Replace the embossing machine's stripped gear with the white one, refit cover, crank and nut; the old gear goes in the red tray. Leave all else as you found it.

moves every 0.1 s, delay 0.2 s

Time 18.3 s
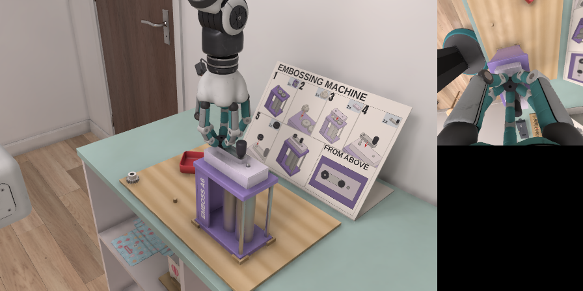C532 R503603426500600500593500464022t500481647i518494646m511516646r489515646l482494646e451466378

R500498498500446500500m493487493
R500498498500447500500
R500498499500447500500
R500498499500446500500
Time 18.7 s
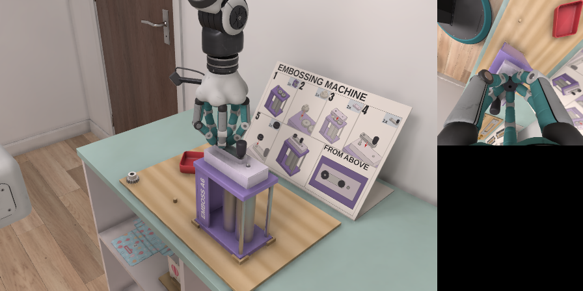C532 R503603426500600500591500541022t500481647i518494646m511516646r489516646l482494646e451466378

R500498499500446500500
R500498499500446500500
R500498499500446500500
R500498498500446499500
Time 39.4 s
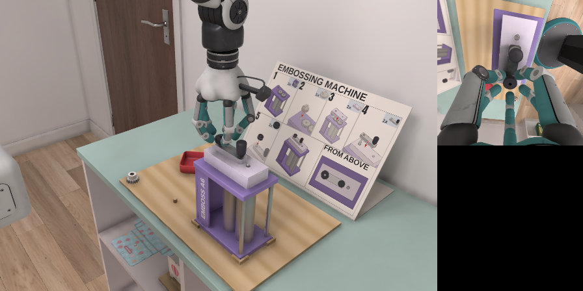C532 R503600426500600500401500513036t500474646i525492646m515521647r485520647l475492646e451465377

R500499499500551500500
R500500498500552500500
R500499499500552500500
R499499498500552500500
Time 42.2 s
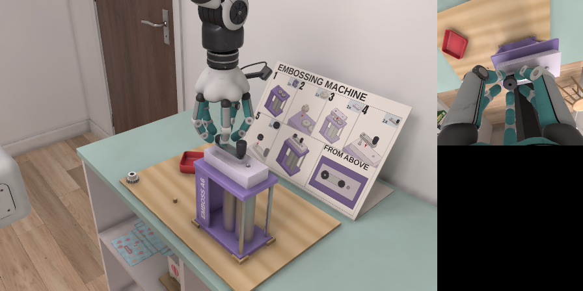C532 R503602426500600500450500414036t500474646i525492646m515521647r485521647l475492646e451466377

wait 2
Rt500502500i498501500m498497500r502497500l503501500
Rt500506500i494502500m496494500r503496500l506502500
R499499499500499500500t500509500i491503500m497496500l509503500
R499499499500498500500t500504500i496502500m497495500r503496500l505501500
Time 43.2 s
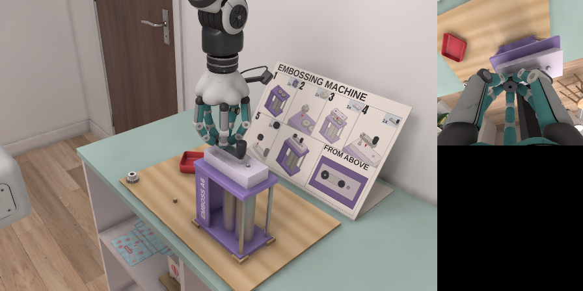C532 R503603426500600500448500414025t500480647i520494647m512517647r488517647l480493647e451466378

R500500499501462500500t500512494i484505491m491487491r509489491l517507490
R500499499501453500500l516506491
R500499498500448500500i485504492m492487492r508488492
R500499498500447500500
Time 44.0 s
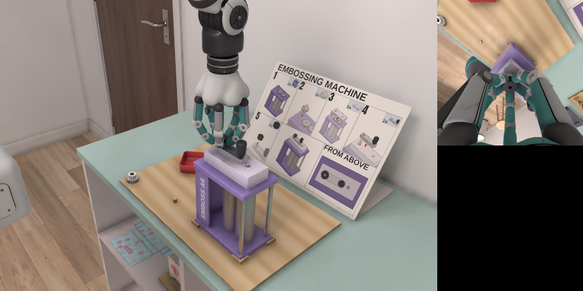C532 R503603426500600500556500417022t500481646i518494646m511516646r489516646l482493646e451467378

R500499498500447500500
R500499499500447500500
R500499499500447500500
R500499499500447500500
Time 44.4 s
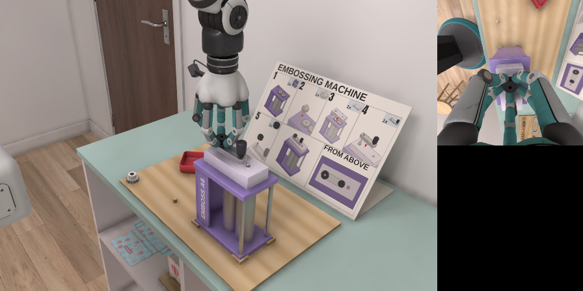C532 R503603426500600500598500480022t500481646i518494646m511516646r489515646l482493646e451467378

R500498499500447500500m493486492l515507492
R500498499500447500500
R500499499500448500500
R500499499500448500500
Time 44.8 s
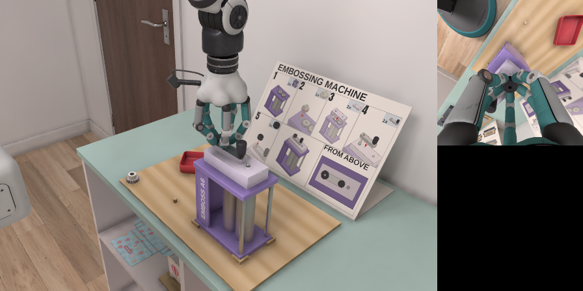C532 R503603426500600500584500555022t500481646i518494646m511516646r489515646l482493646e451467378

R500499499500447500500
R500499499500447500500
R500498499500447500500
R500498499500447500500
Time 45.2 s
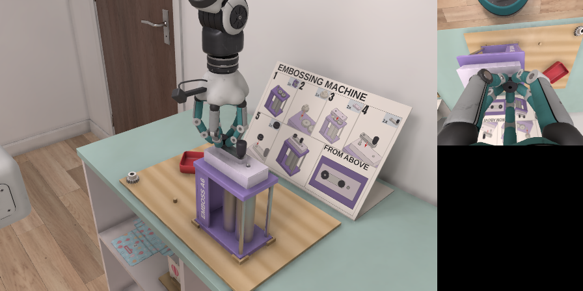C532 R503603426500600500522500598022t500481646i518494646m511516646r489516646l482494647e451467378

R500498499500447500500
R499498499500447500500
R499498498500447500500
R500497498500448500500
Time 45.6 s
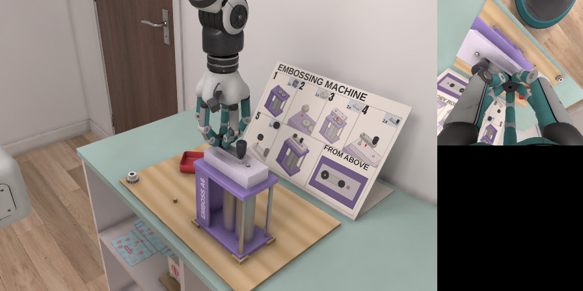C532 R503603426500600500447500585022t500481646i518493646m511515646r489516646l482494647e451467378

R500497499500455500500
R500498499500464500500
R500499498501479500500i486506493r506487493
R500499498501492500500
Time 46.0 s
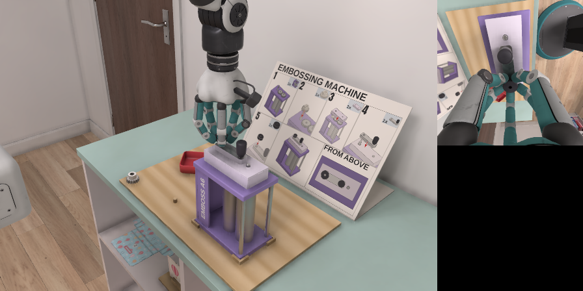C532 R503602426500600499404500527022t500481646i518493646m512515646r489516646l482494647e451466378

hold
hold
R499496499
R499493499
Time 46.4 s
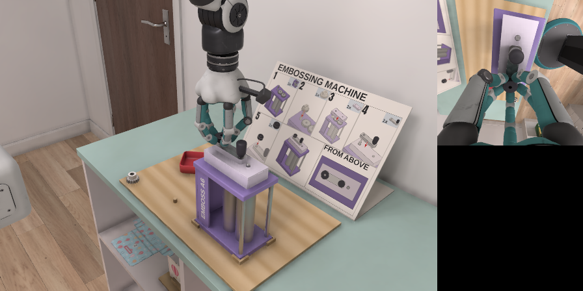C532 R503602426500600500400500508022t500481646i518494647m511515646r489516646l482494647e451466377

R500492499
R500493498
Ri486506492m492487492l515505492
hold
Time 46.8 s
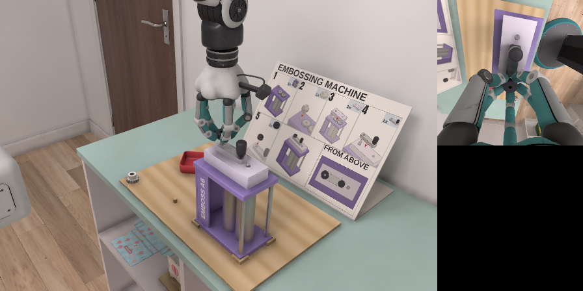C532 R503600426500600500400500508022t500481646i518494647m511515646r489516646l482494647e450465377

hold
R501496501
R503493504
R507494511
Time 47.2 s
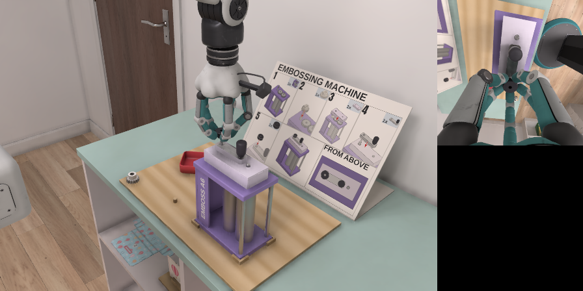C532 R503599426500600500400500508022t500481646i518494646m511516646r489515646l482494647e450465376

R511498518
R516505525
R520512531
R521522534
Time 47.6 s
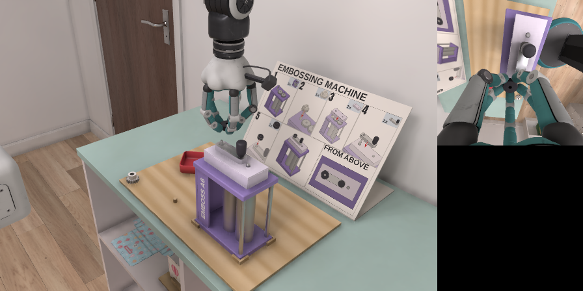C532 R506598432500600500400500508022t500481646i518494646m511516646r489515646l482494647e451467378

R521529534
R520535530
R518539527
R515544523
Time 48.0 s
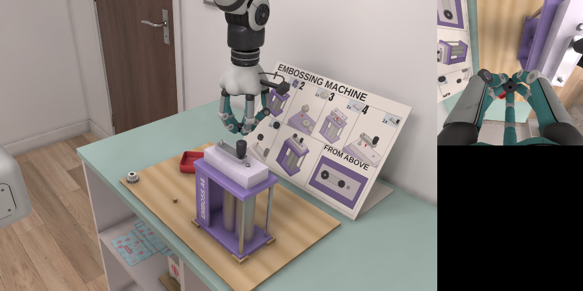C532 R516608447500600500400500508022t500481646i518494646m511516646r488515646l482494647e459480388

R512547520
R510549515
R508549512
R506549508
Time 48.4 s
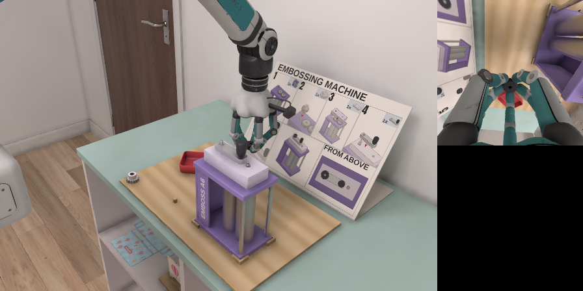C532 R522628457500600499400500508022t500481646i518494646m511516646r488515646l482494647e466500397

R504547505
R502541502
R501532500
R500523499
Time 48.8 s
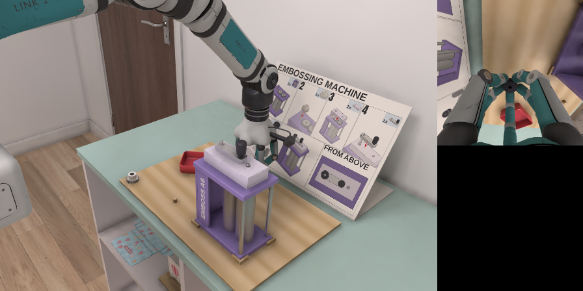C532 R524648461500600500400500508022t500481646i518494646m511516646r488515646l482494647e469520402

R500515499i485505492l515507492
R500509499
R501504499
hold
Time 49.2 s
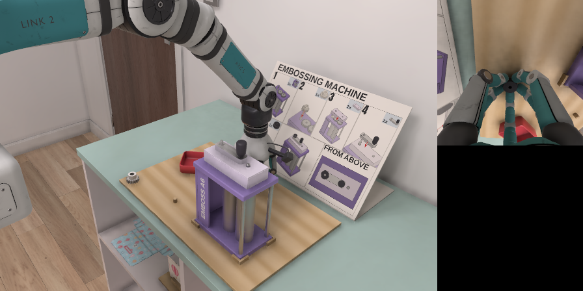C532 R524658461500600500400500508022t500481646i518494646m511516646r488515646l482494647e470530403

R500499498
hold
hold
Rt500507496i489504494m495490494r506491494l512505493
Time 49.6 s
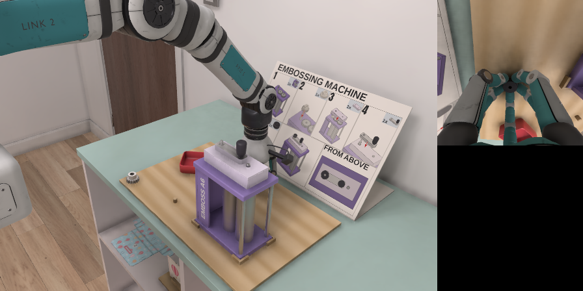C532 R524659461500600500400500508022t500481646i518494646m511516646r488515646l482494647e470532403

Rt500503499i496501498m498496498r502497498l504502498
R500499499500499500500t500499500i501500500m500501500r499500500l499500500
Rr499500500
Rt500499500m500501500r499500500l499500500
Ri501500500m501500500r499501500l499500500
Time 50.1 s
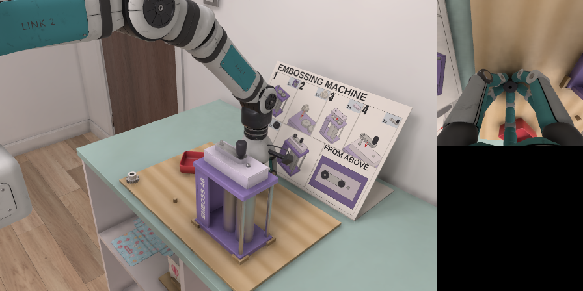C532 R524659461500600500400500508024t500480646i519493647m512516647r488517646l481494647e470532403

Rt500497500i503499500m502502500r498502500l497499500
R499498499t500493500i507497500m505505500r496505500l492497500
R499495499500501500500t500492500i508497500m505506500r496506500l491497500
R500490499i506498500l494498500
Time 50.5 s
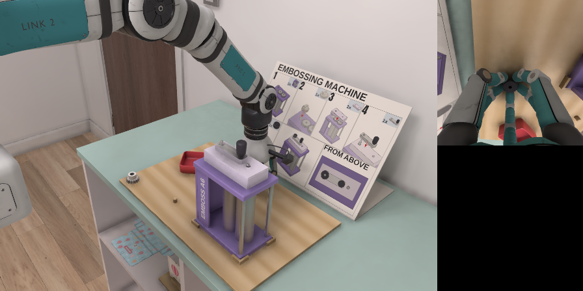C532 R524659461500600500400500507027t500479647i521493647m513518647r487518647l479493647e470532403

R500484498
R500480498i501500500
R500481499
R500487499
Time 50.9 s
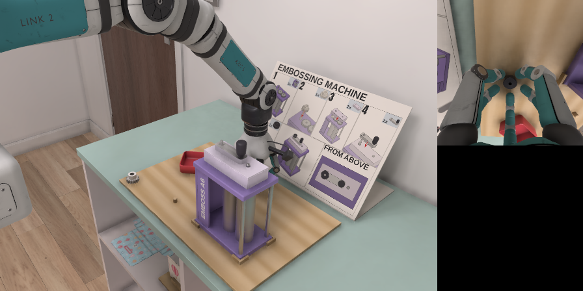C532 R524655461500600500400500508042t500471647i528491647m517523647r483523647l472491647e470528403

R500493498
hold
hold
hold
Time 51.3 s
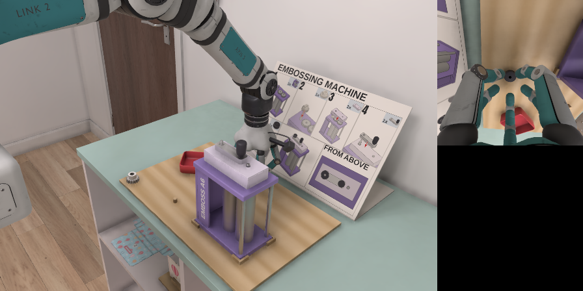C532 R524650461500600500400500508043t500471647i528491647m517524647r483524647l472491647e469523402

Rt500497501i504499501m502502501r498503501l496499501
R499499499t500482505i524493505m510514504r490514505l477493505
Rt500464505i547485503m523532505r477532505l453485503
Rt500448500i566479491m529540500r470541500l434479490
Rt500459496i556482484m526536495r474536495l444482484
Rt500473494r484522494
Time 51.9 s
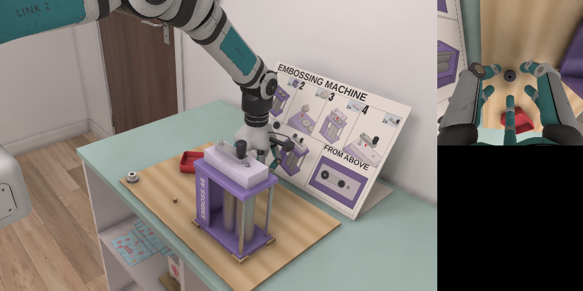C532 R524650461500600500400500508075t500454651i549484652m527536651r474536651l452484652e469523402

Ri515495490m508511496l485495491
Ri512496491l488496491
Rt500499500i509497492l490497492
Ri507497494
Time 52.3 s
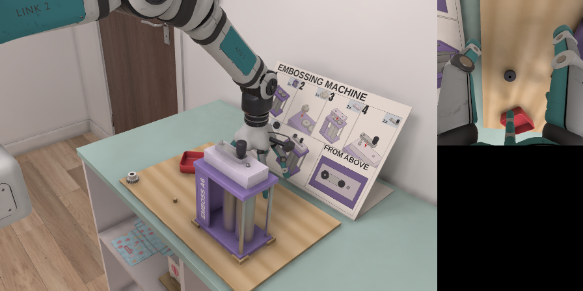C532 R524650461500600500400500508158t500411647i603467637m552571647r448571647l397467637e469523402

R500495499t500509500m498497500r502497500l497499497
R500489499t500512500m496494500r504494500
R500481498t500511500m494492500r506492500
R499473497t500509500m494491500r506492500
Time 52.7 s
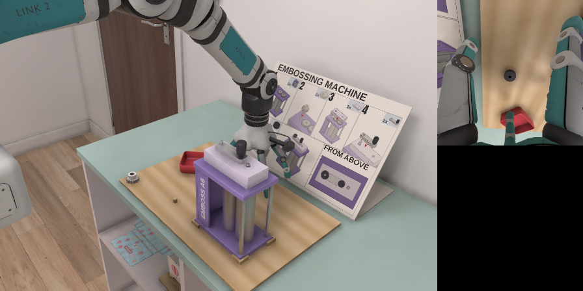C532 R524649461500600500400500508158t500412647i610464632m552572647r448572647l388464630e469523402

R500464498t500507500m493491500r506492500
R499456497m493491500r506491500
R498450496t500504500m493491500r507491500
R498446494t500505500m493491500r507491500
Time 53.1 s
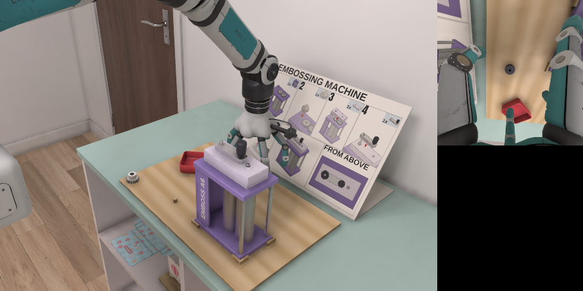C532 R524639461500600500400500508135t500426647i610464632m545561647r455562647l389464631e468514401

R498446493500502500500t500506500m493491500r507491500
R497447491500504501500t500507500m493491500r507491500
R496452490499512501500t500508500m493491500r507491500
R496458489499523500500t500508500m493490500r507490500
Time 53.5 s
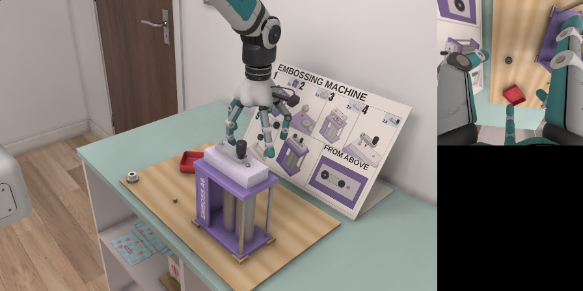C532 R523617459501600501400501509113t500432647i610464632m536550647r463551647l389464631e465497397

R495464489500531500500t500509500m493490500r507490500
R495467488500534501500t500508500m493490500r507490500
R495470486500536501500t500509500m493490500r507490500
R494473485500537500500t500510500m493490500r507490500
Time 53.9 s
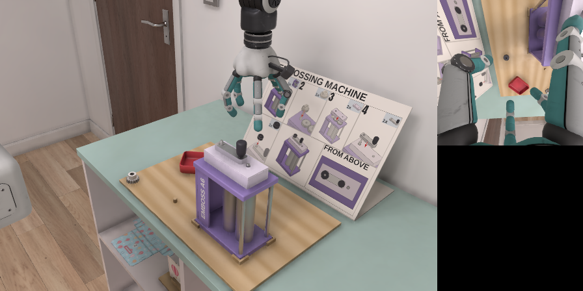C532 R522599455501600500408501538088t500441647i610464631m528539647r471540647l389464631e460484391

R493476483500538500500t500511500m493490500r507490500
R492478481500538501500t500511500m497495500r503495500
R491482478500538501500t500511500m497495500r503495500
R490487476500538500500t500511500
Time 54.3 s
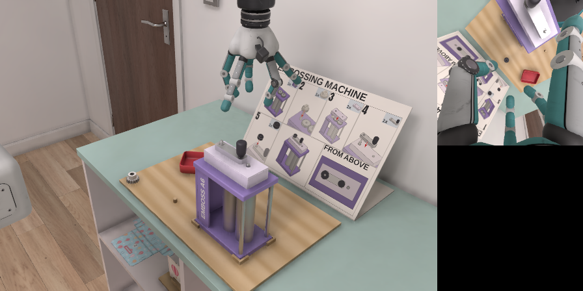C532 R519587449501600500441500581061t500453647i610464631m520528647r479528647l389464631e456475385

R490492474500538500500
R489498473500538501500t500504498i502500498m497497498r503496498l498499498
R488504473500538501500t500502500m499500500r501499500
R489509473500538500500t500501500r501500500
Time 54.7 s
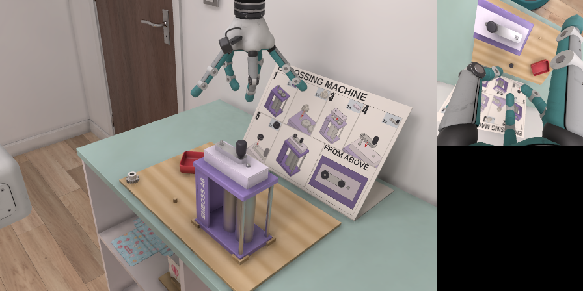C532 R515582440501600500493500600046t500467647i610464631m517524647r482524647l389464631e451467379

R489513474499536500500t500505499i502499498m498497499r502498499l499500499
R490517475500533501500t500501500i503499497m501500500r500501500l499500498
R491519479500528500500t500502500r499501500
R493519483500522500500i504499496l497499497
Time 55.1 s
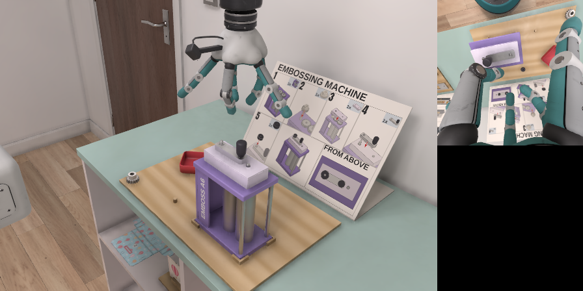C532 R510586429500600500547500588042t500469646i609465632m516523647r484523647l389464631e449463374

R495519489500514500500
R498519494500507500500l496499496
R499521498500503500500
R500524499l497499497
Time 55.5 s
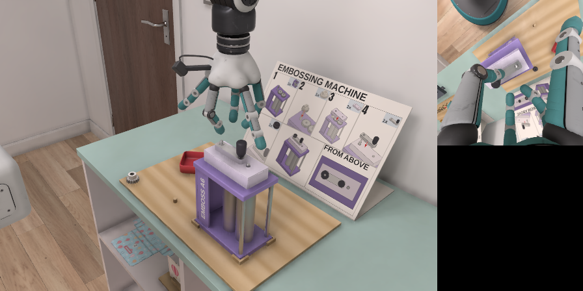C532 R507594422500600500573500568042t500471646i610464632m517523646r483523646l390464632e450463373

R500522499
R500516498
R499509499
R499505499
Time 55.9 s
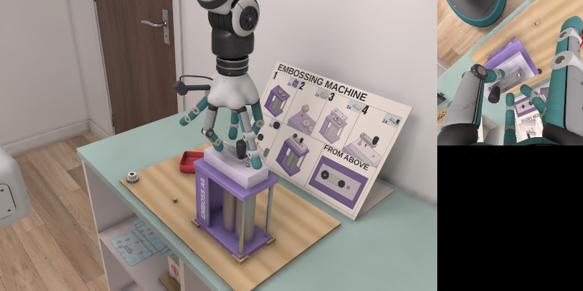C532 R507604422500600500575500566042t500471646i610464632m517523646r483524646l389464631e454467376

R500502499
hold
hold
hold
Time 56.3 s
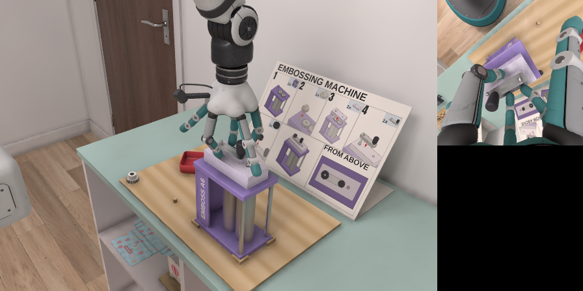C532 R507607422500600500575500566042t500471646i610464632m517523646r483524646l389464631e455469377

Rt500503500i503499497m498498500r502497500l499499498
Rt500506500m496495500r504495500
Rt500509500m494492500r506492500
Rt500511500m493491500r507491500
Rt500511500m493491500r507490500
Rt500503498i502499498m498497498r502497498l496499497
